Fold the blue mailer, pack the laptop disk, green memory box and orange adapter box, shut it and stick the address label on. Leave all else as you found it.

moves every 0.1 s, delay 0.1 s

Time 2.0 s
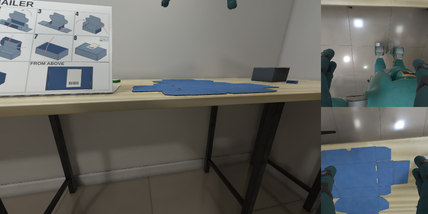C517 R522464332501600500401501484126t500425646i512574647m488574647e588423303 L449449282501600500599499516126t500575645i512426647m488426647e384419256 E492517

hold
R500498500 L500498500
R500493499e500505506 L500493500e500501508
R500486499e499505509 L500487499e501499513
R500482500e498498507 L500483500501500500500e501494511
R500477500501500500500e497494506 L500477499e503490510
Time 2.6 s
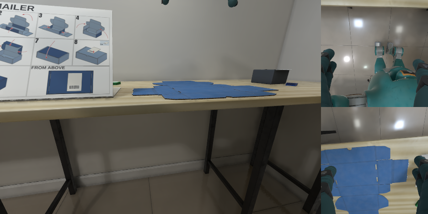C517 R522463331501600500401501484126t500425646i512574647m488574647e587427305 L449449282501600501599499515126t500575645i512426647m488426647e385422259 E492517

R500472499e495491505 L500472499e505486510
R500474499e496487503 L500474500e505484507
R500476500e496485501 L500476500e504483504
R500479500e497485500 L500480499e502483501
R500478499e497484499 L500479499501500501500e502481500
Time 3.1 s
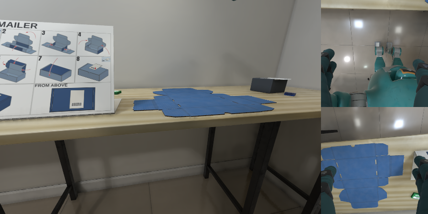C517 R522461330501600501401501484126t500425646i512574647m488574647e585433305 L449447280501600501599499516126t500575645i512426647m488426647e387426261 E492517

R500477499501500500500e497482498 L501477499e502479498
R500477500e498481497 L501477499e502478495
R500480500e498483497 L500480499e501480495
R500479499e497482496 L500479499e501479494
R500478499e497481495 L500479500e501479493
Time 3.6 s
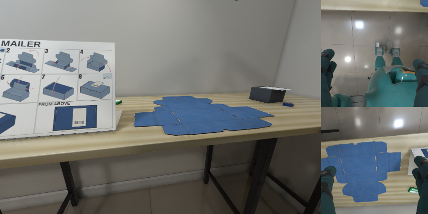C517 R522461328501600502401501485126t500425646i512574647m488574647e584437303 L450448278500600502599500516126t500575645i512426647m488426647e388428258 E492517

R500481499e497483495 L500481500e501481494
R500481500e497483494 L500481499e501481493
R500482501e496484493 L500482500e502482492
R500487501e496489493 L500485501e502485493
R500488501e495487491 L500487502e502485491
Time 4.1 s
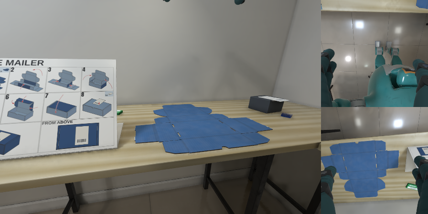C517 R523465326501600501401501485126t500425646i512574647m488574647e582441297 L450452276500600502599500516126t500575645i512426647m488426647e390431252 E492517

R500492502499500500500e496486488 L500491502499500499500e502486488
R499502503 L500499503
R499506503499500500500 L499503504499500500500
R500505502 L499503503
hold
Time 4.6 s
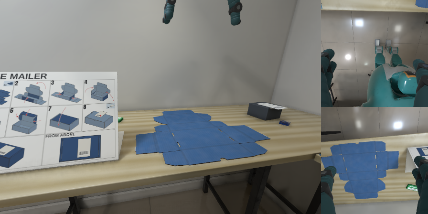C517 R522473327501600499401501485126t500425646i512574647m488574647e581446294 L450458277501600500599499516126t500575645i512426647m488426647e390435249 E492517

hold
hold
E490502
E464507
E431513
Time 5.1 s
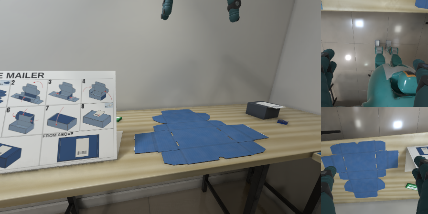C518 R518471328501600500402500480126t500425646i512574647m488574647e578446298 L448457275501600500598499520126t500575645i512426647m488426647e389435244 E489517

E402519
E389521
E395520
E420515
E453509
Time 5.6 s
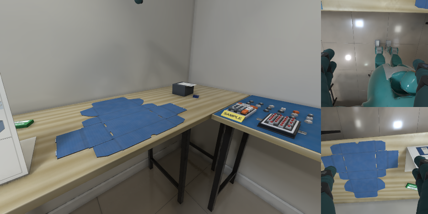C523 R469469324501600500423500436126t500425646i512574647m488574647e535443326 L432455244500600501577499564126t500575645i512426647m488426647e395432190 E461523

hold
hold
hold
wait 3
E504500
E520500
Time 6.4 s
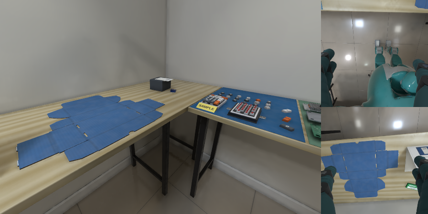C524 R458469320500600500431500428126t500425646i512574647m488574647e524443329 L430454237500600501569499572126t500575645i512426647m488426647e400432178 E454524

E545500
E575500
E604500
E629500
E647500
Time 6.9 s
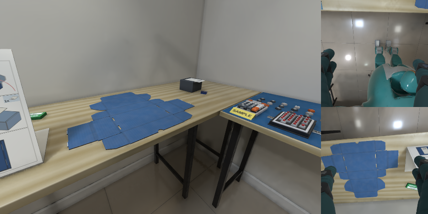C524 R485469328500600500414500450126t500425646i512574647m488574647e551443319 L436454256500600501586499550126t500575645i512426647m488426647e390432208 E470524

E658500
E660500
E653500
E638500
E617500
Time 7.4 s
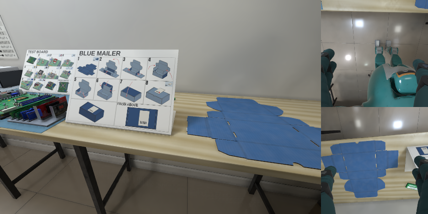C524 R570469301500600500407500538126t500425646i512574647m488574647e603443243 L483454296501600500593499462126t500575645i512426647m488426647e417432303 E523524

E590500
E558500
hold
hold
hold
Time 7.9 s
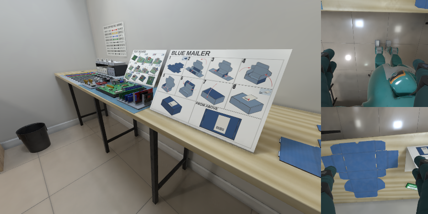C524 R593469269500600500429500571126t500425646i512574647m488574647e601443202 L510454298501600500571499429126t500575645i512426647m488426647e453432330 E545524

hold
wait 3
L500500499
L501500496498501500500
L502501490495502499500e499500500
L503501484492502498500e496499500
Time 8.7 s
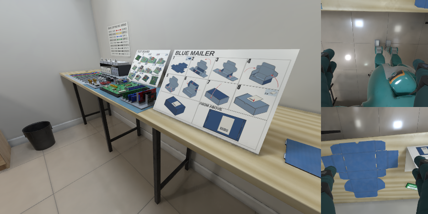C524 R593469268500600500430500571126t500425646i512574647m488574647e601443201 L511454297501600499570499428126t500575645i512426647m488426647e454432330 E546524

L504500478488502497500e497498499
L505499472485503496500e496499500
L505496466482504496500e495499500
L506492461478503496500e495499500
L506486457475501495500e492497499
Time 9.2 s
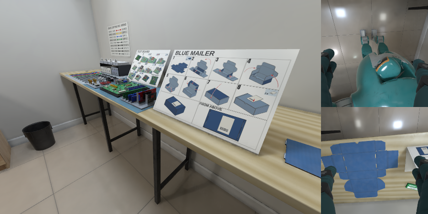C524 R593469268500600499430500571126t500425646i512574647m488574647e601443201 L514454283506597475565477428126t500575645i512426647m488426647e452431330 E546524

L507481455473500495500e493499500
L508473454471499495500e493499500
L509467456469496495500e492499500
L511461461467493496500e490499500
L515455467465491497500e492500500
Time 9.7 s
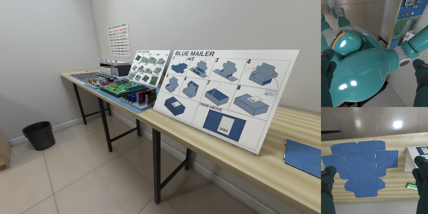C524 R593469268500600499430500571126t500425646i512574647m488574647e601443202 L519439255517566427562435455126t500575645i512426647m488426647e448430329 E546524

L518449475465488498500e491500500
L522449486466486500500e492500500
L526450497467484502500e490499500
L529453507468481503500e491500500
L531460516470479505500e491502501
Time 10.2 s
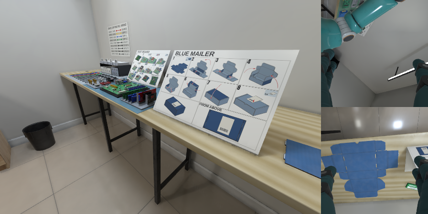C524 R593469268500600500430500571126t500425646i512574647m488574647e601443202 L531410246540512409564426518126t500575645i512426647m488426647e444429329 E546524

L531467524472479506500e491499499
L531475530474479507500e491499499
L530485534477479509500e494501500
L526492535480481510500e495501500
L523499535482482510500e494499499
